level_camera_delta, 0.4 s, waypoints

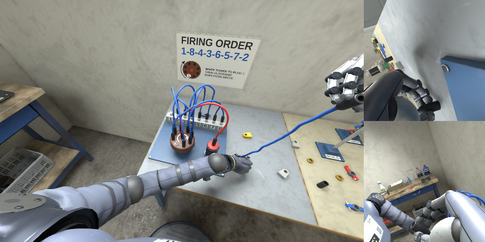R 288 150 186, -70 45 -56, -69 -20 70, 11, tips 15 33 124, 25 58 125, 5 59 125, -10 43 56, -22 42 51. L 274 612 317, 39 47 79, -77 -31 56, 10, tips 15 -32 124, 24 -58 125, 6 -57 125, -10 -42 56, -22 -42 51. Base. Camera 639, 0 74 67, 100 0 0

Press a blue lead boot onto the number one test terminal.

R502518495510492492489t502521492i497491497m500491496r500499500l500500500 L501476498499500501490t502483494i499509497m499507496r500500501l500500500
